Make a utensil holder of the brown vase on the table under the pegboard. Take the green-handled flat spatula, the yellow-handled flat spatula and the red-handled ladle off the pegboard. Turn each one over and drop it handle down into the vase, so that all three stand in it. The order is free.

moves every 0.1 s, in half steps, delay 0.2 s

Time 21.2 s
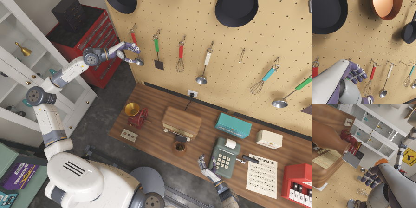C564 R558761284517515597402500518044t515517624i521576625m504576625r487576622l472579609e555687187 L463663402584548473456529415043t515482624i521424625m504424625r488423622l473421609e345669350

R508496497 L514542506483466477500
L510518496491474489500
L506508497496478493500
L503510503494476494500e542400469
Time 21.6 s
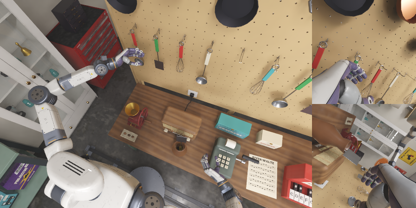C564 R560759284518515597402500518044t515517624i521576625m504576625r487576622l472579609e555686187 L466671405595529486479522405043t515482624i521424625m504424625r488423622l473421609e345658347

L500512508496474496500
L500514508496474496500
L504514504496470493500e547452484
L507516501496460490500e547470493
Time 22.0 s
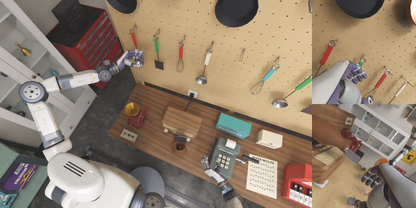C564 R560760284518515597402500518044t515517624i521576625m504576625r487576622l472579609e555687187 L466673407597525502497520402043t515482624i521424625m504424625r488423622l473421609e354641341

L508518500496454490500e555476498
L513522501496446490500e566488507
L518526501496434487500e591500514
L520532503496426484500
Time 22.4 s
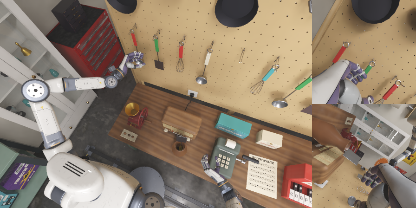C564 R560759284518515597402500518044t515517624i521576625m504576625r487576622l472579609e555686187 L467676408593518532529516406043t515482624i521424625m504424625r488423622l473421609e365636341

L524534504499422482500
L531536508501424479500e640560526
L538548518503428477500e629606541
L537558531503442477500e609622535
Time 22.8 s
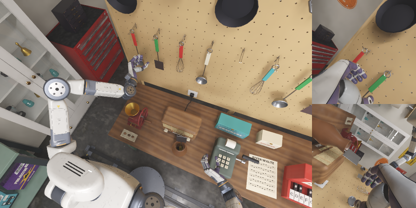C564 R560760284518515597402500518044t515517624i521576625m504576625r487576622l472579609e555687187 L470682411566508575574509434044t515482624i521424625m504424625r488423622l473421609e390641344

L534558542503464483500e581612524
L527544541504484490500e550582513
L516524532
L509508517501500499500
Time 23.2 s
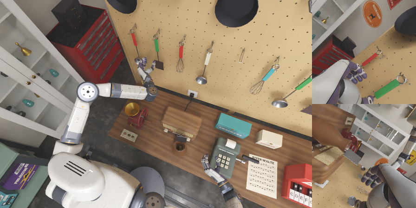C564 R561760284518515597402500518044t515517624i521576625m504576625r487576622l472579609e555687187 L476692419542501591591501458044t515482624i521424625m504424625r488423622l473421609e408662350

L504500507
hold
hold
hold
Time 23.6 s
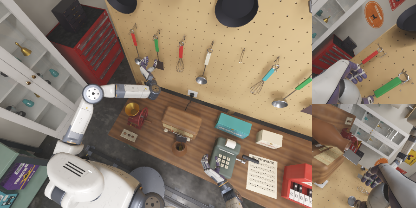C564 R560759284518515597402500518044t515517624i521576625m504576625r487576622l472579609e555687187 L477693421542500591591500458044t515482624i521424625m504424625r488423622l473421609e409665350

hold
hold
L501500504t500495500i500505500m500505500r500505500l500505500
L506500514
